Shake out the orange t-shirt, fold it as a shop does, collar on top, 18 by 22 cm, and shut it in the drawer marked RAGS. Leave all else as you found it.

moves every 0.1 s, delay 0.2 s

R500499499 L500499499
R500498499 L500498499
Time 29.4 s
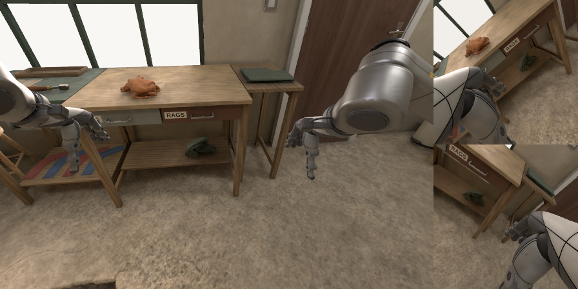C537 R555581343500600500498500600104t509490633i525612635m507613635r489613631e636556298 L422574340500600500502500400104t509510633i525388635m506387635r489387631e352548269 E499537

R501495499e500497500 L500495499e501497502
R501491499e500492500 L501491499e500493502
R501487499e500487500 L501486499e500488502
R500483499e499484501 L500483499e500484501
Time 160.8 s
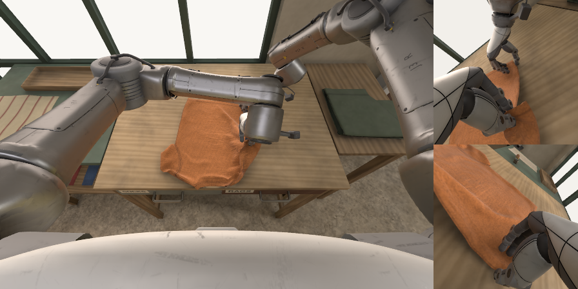C559 R539658386500600500400500507028t515528634i525572636m507573636r488571632e573538337 L530635336500600494503494400000t517460635i525446636m508445637r488449632e447573333 E500559

R499501499i500493500m500494500r500494500 Lt504467485
R499502498t501504500i500493499m500494499r500494500 Lt504467485
R500502498t501504500i500493499m500494499r500494500 Lt504467485
Rt501504500i500494500m500495500r500494499 Lt504467485
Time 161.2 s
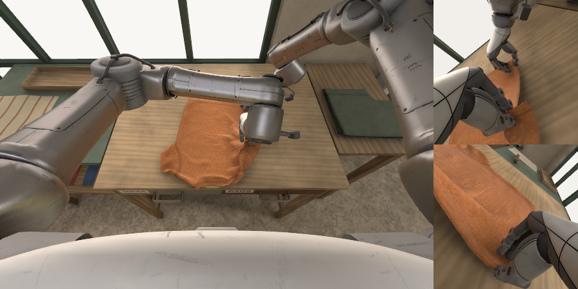C559 R539658386500600500400500507017t515532634i525564636m507566636r488563632e573539337 L530635336500600494503494400000t517460635i525446636m508445637r488449632e447573334 E500559

Rt501504500i500495500m500496500r500494499 Lt504467485
R500502499t501504500i500495499m500495500r500494500 Lt504467485
Rt501504500i500495499m500495500 Lt504467485
Rt501505500m500495500 Lt504467485
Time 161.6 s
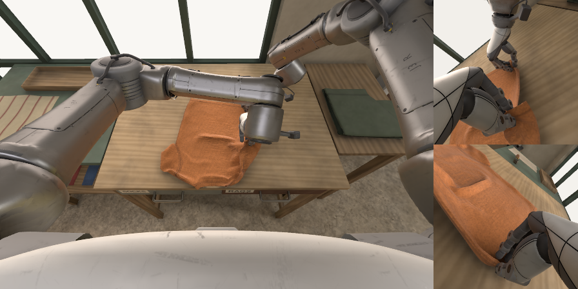C559 R539658386500600500400500507004t516537634i525555636m507559635r488554631e573539337 L530635336500600494503494400000t517460635i525446636m508445637r488449632e447573334 E500559

Rt501506500m500495500 Lt504467485
Rt501507500m499499500 Lt504467485
Rt501510497i498496498m499497498 Lt504467485
Rt503522492i496489496m499492497 Lt504467485
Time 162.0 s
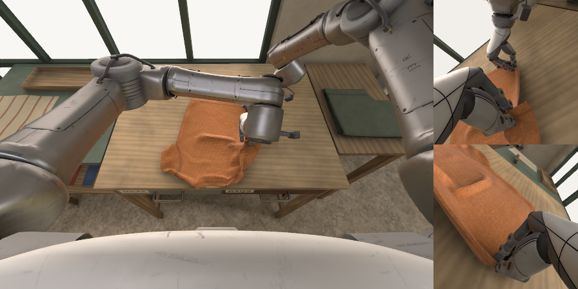C559 R539658386500600500400500507000t516538635i526552635m507555636r488551632e573539338 L530635336500600494503494400000t517460635i525446636m508445637r488449632e447573334 E500559

Rt504531486i495484493m499489495 Lt504467485
Rt504530486i496485493m499489495 Lt504467485
Rt503529487 Lt504467485
R500501498t503529486 Lt504467485
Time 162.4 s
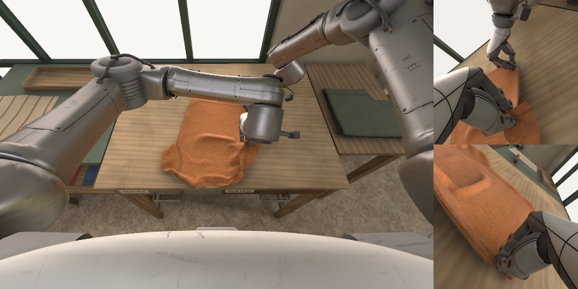C559 R539658386500600500400500507000t517544634i524551635m506553635r488551632e573539338 L530635336500600494503494400000t517460635i525446636m508445637r488449632e447573334 E500559

Rt503529486 Lt504467485
Rt503528487 Lt504467485
Rt503528487 Lt504467485
Rt503528487 Lt504467485
Rt503528487 Lt504467485
Rt503528487 Lt504467485
R499502499t503528487 Lt504467485
Rt503528487 Lt504467485
Rt503528487 Lt504467485
Rt503528487 Lt504467485
R500501498t503528487 Lt504467485
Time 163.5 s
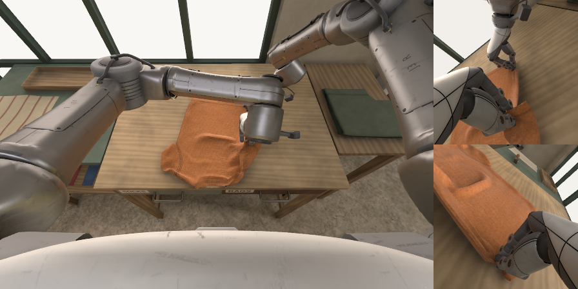C559 R539658386500600500400500507000t518544634i524552635m505551635r488551632e572539338 L530635336500600494503494400000t517460635i525446636m508445637r488449632e447573334 E500559

Rt503528487 Lt504467485
Rt503528487 Lt504467485
R499501499t503528487 Lt504467485
Rt503528487 Lt504467485
Rt503528487 Lt504467485
Rt503528487 L499500499t504467485
R499500500t503528487 L501503500500502500500t504467485
R499499502t503528487 L503506501499504500500t504467485
R500498504t503528487 L506510503497506500500t504467485
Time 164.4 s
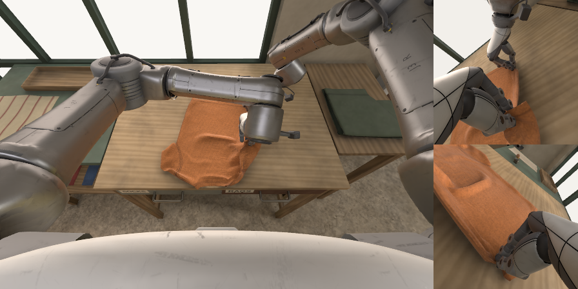C559 R539658386500600500400500507000t518544634i524552635m505551635r488551632e572539337 L530635336500600494503494400000t517460635i525446636m508445637r488449632e446573334 E500559

R500497506500501500500t503528487 L508513503497508500500t504467485
R500496507t503528487i495483492 L509514503497509499500t504467485
R499495507t503528487 L509514503497509499500t504467485
R499496507t503527487 L508515504496508500500t504467485
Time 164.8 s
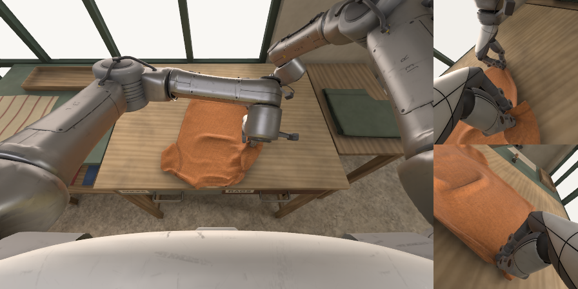C559 R539657388500600500400500507000t518545634i525552635m505551635r488551632e572539337 L533640337499600491493491401000t517460635i525446636m508445637r488449632e447574333 E500559

R499497507t503527487 L507516503496508500500t504467485
R500498507t503527487i494485493 L505516503495506500500t504467485
R500499508t503527487 L504516503495505500500t504467485
R500500508t503527487i494484492 L504516504494504501500t504467485
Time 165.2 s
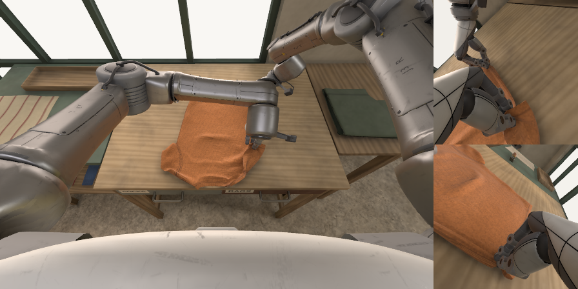C559 R539656392500600500400500508000t518545634i526551635m505551635r488551632e570541338 L536648339497599484481484403000t517460635i525446636m508445637r488449632e447577332 E500559

R500500508t503527487 L504516503494504501500t504467485
R500500506t503527487 L503513502495503501500t504467485
R499500504t503527487 L501509501497502500500t504467485
R499499501t503527487 Lt504467485e499507497
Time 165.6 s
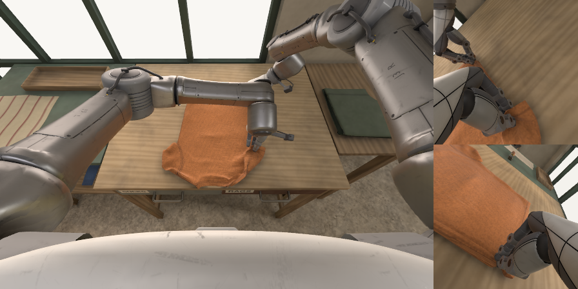C559 R539657396500600500400500507000t518545634i526552635m505551635r488551632e569544338 L538654340494597477477476406000t517460635i525446636m508445636r488449632e449579331 E500559

Rt503527487 L499500500t504467485
Rt503527487 Lt504467485
Rt503527487 Lt504467485
Rt503527487 Lt504468486m498511494
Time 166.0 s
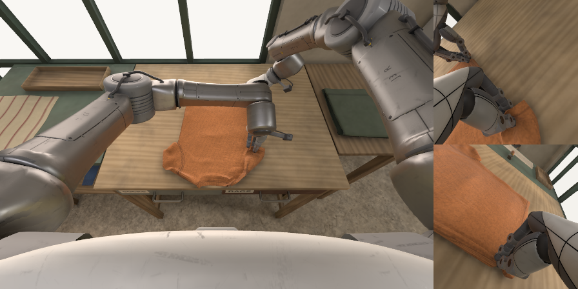C559 R539657397500600500400500507000t518545634i526552635m505551635r488551632e569546338 L538656340494597475475474407000t517460635i525446636m508445636r488449632e449582330 E500559

Rt503527487 Lt502478491i498510495m499504496r500494500
Rt503527487 Lt500497497i500494499m499492498r500487500
Rt503527487 Lt498509499i500484500m499488499r500483501
Rt503527487 Lt498513500i500484501m499487500r500490500
Rt503527487 Lt498512501i499488500m500490501r500492499
Rt503527487 Lt499504500i499496499m500495500
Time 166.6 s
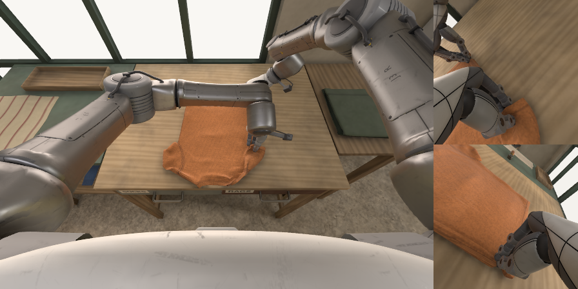C559 R539657397500600500400500507000t518545634i526552635m505551635r488551632e569546338 L538656340494597475475474407006t517460633i526439635m507437635r488436632e449582330 E500559

Rt503527487 Lm500499500
Rt503527487 Li500501500
Rt503527487
Rt503527487 Lt500499500i500499500r500501500
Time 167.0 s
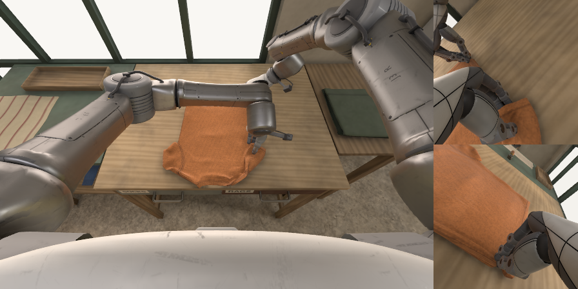C559 R539657397500600500400500507000t518545634i526552635m505551635r488551632e569546338 L538656340494597475475474407026t515471634i525428635m506428635r488428631e449582330 E500559

Rt503527487 Lt500494499i500501499m500502499r500504500
Rt503527487 Lt500493498i500502499
Rt503527487 L499498499t500494499
Rt503527487 L499494499501501500500t500497500
Rt503527487 L498488500502501500500t499499500
Rt503527487 L495481500503500499500t499500500m500501500r500501500
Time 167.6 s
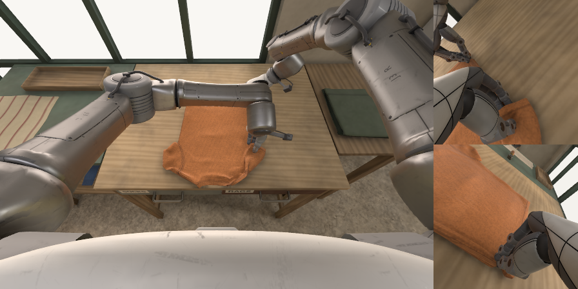C559 R539657397500600500400500507000t518545634i526552635m505551635r488551632e569546338 L538655340494597475475474407018t516464633i525430634m506430634r488432631e449581330 E500559

Rt503527487 L492477500504501499500t499507501i500498501m500498501r500496500
Rt503527487 L490479498505504499500
Rt503527487 L492487498503504499500t499505501i500499501
Rt503527487
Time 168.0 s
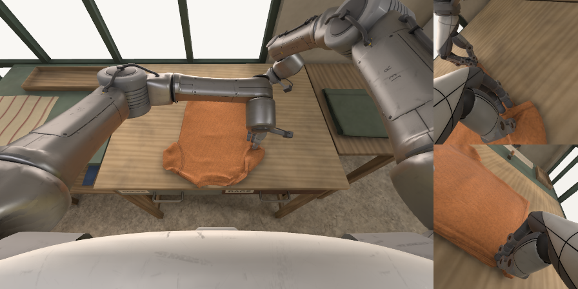C559 R539657397500600500400500507000t518545634i526552635m505551635r488551632e569546338 L537649341494598479474478406019t516465633i525429634m506430635r488432631e446578332 E500559

Rt503527487
Rt503527487
Rt503527487
Rt503527487 Lt500501500i500499500m500499500r500499500
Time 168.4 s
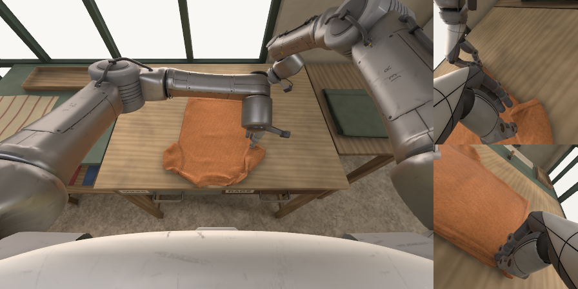C559 R539657397500600500400500507000t518545634i526552635m505551635r488551632e569546338 L535646341495598482471481406026t515470634i525428635m506428635r488428631e444575333 E500559

Rt503527487 L499499498501503499500t500502500i500498500m500498500r500498500
Rt503527487 L498499498502507498500
Rt503527487 L497499498503511497500
Rt503527487 L497499497504515495500
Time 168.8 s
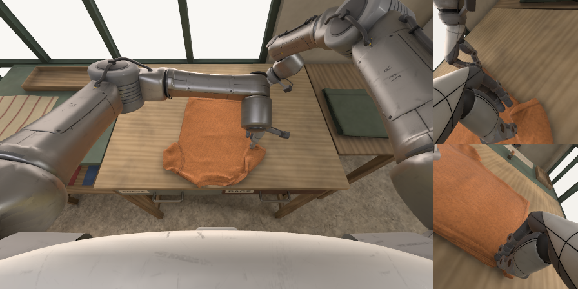C559 R539657397500600500400500507000t518545634i526552635m505551635r488551632e569546338 L535646340495598483466483407029t515472634i525427635m506426635r488426631e443575333 E500559

Rt503527487 L497500497505517494500
Rt503527487 L496500496505518494500
Rt503527487 L496500497504518495500
Rt503527487 L497499497504517495500
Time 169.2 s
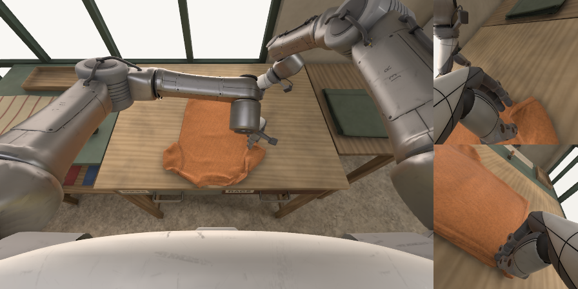C559 R539657397500600500400500507000t518545634i526552635m505551635r488551632e569546338 L534646340499600491445492417030t515472634i525426635m506426635r488426631e435574333 E500559

Rt503527487 L497500497504517495500
Rt503527487 L497500497504517494500
Rt503527487 L497500497504518494500
Rt503527487 L496500497505518494500
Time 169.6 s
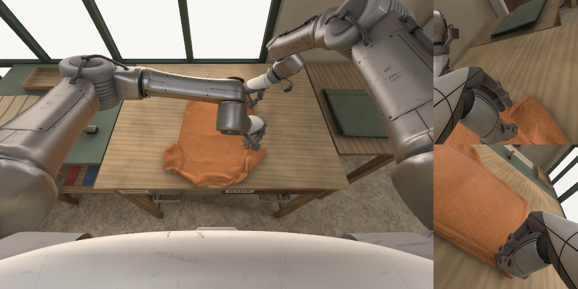C559 R539657397500600500400500507000t518545634i526552635m505551635r488551632e569546338 L533646339504600496426501433030t515472634i525426635m506426635r488426631e428573333 E500559

Rt503527487 L496500497505517495500
Rt503527487 L497500497504517495500e489492500
Rt503527487 L497501497504518495500
Rt503527487 L497501497504518495500e501475506
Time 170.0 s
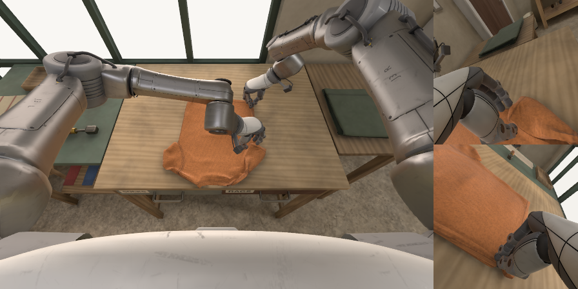C559 R540657397500600500400500507000t518545634i526552635m505551635r488551632e569546338 L533647339510599501413509452030t515472634i525426635m506426635r488426631e424571332 E500559

Rt503527487 L497503497504517495500e511462510
Rt503527487 L497505497504516495500
Rt503527487 L497511498502511496500e523471508
Rt503527487 L498517498e518490504
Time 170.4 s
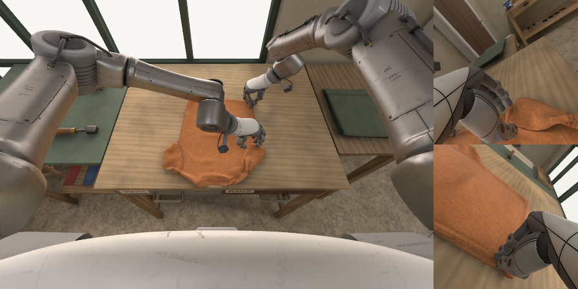C559 R540657397500600500400500507000t518545634i526552635m505551635r488551632e569546338 L532648338518598504405518476030t515472634i525426635m506426635r488426631e423562334 E500559

Rt503527487 L498519497e514501502
Rt503527487 L499517496e508508500
Rt503527487 L499510497
Rt503527487
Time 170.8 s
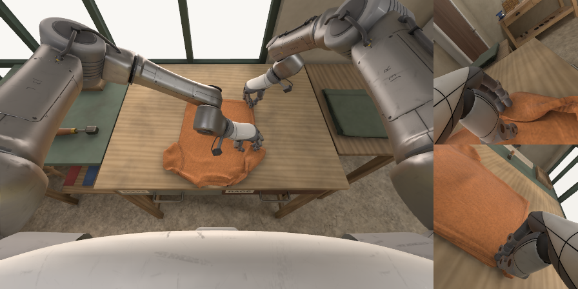C559 R539657397500600500400500507000t518545634i526552635m505551635r488551632e569546338 L531655338521598503404521483030t515472634i525426635m506426635r488426631e429559336 E500559

Rt503527487
Rt503527487
Rt503527487
Rt503527487
Rt503527487 L500500498
Rt503527487
Rt503527487
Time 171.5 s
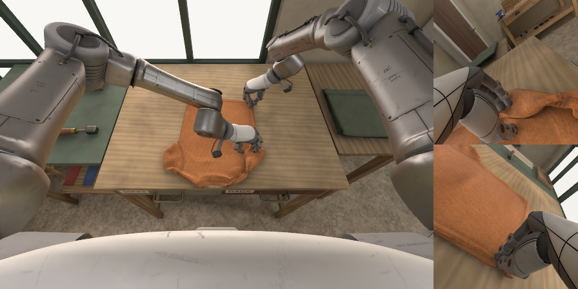C559 R540657397500600500400500507000t518545634i526552635m505551635r488551632e569546338 L531657338521598504404521483030t515472634i525426635m506426635r488426631e429560335 E500559

Rt503527487 L500499498
Rt503527487
Rt503527487
Rt503527487 Lt500498500i500503500m500503500r500502500
Rt503527487 L500499498t501495500i500505500m500505500r500504500
Rt503527487 L500498498i500505500m500505500r500504500
Rt503527487 Lt501496500i500505500m500505500r500504500
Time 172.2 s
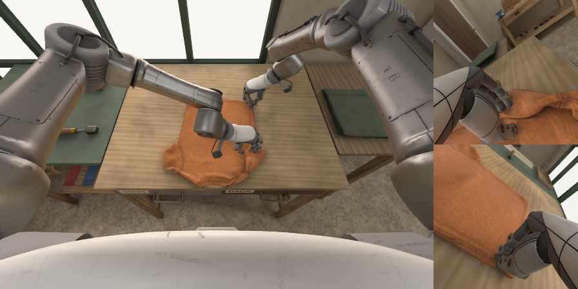C559 R539657397500600500400500507000t518545634i526552635m505551635r488551632e569546338 L531657337521598504404521483027t515471634i525428636m506428635r488427631e429560335 E500559

Rt503527487 L501499499t500497500i500505500m500505500r500504500
Rt503527487 Lt500497500i500505500m500505500r500504500
Rt503527487 L501500498t500497501i500506500m500505500r500504500
Rt503527487 L501500498t500497501i500506500m500505500r500504500
